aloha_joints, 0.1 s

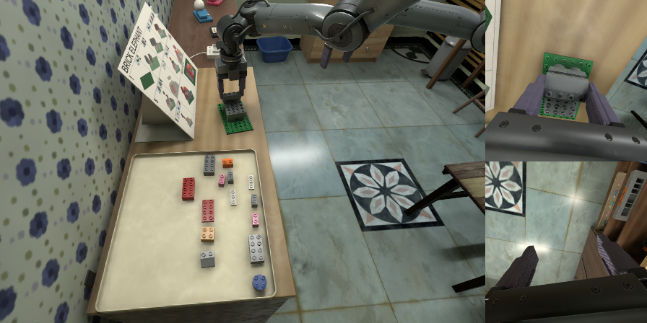R joints 15 -9 -31 78 7 -95 25, 463 7 127, 0 0 -100, 0 100 0, 94. L joints 34 -3 30 51 63 -69 83, 519 405 73, 0 0 -100, -20 -98 0, 62. Torso joints 657. Base. Camera -139 708 609, 54 -29 -79, -45 -89 3
[0.599, -0.054, 0.520, 0.882, 1.103, -1.200, 1.445, 0.66, 0.263, -0.151, -0.546, 1.355, 0.120, -1.659, 0.445, 1.00, 0.657, 0.000, 0.000, 0.000]

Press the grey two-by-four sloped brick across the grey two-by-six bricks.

[0.599, -0.054, 0.520, 0.883, 1.103, -1.201, 1.444, 0.56, 0.263, -0.151, -0.546, 1.356, 0.120, -1.659, 0.445, 1.00, 0.657, 0.000, 0.000, 0.000]
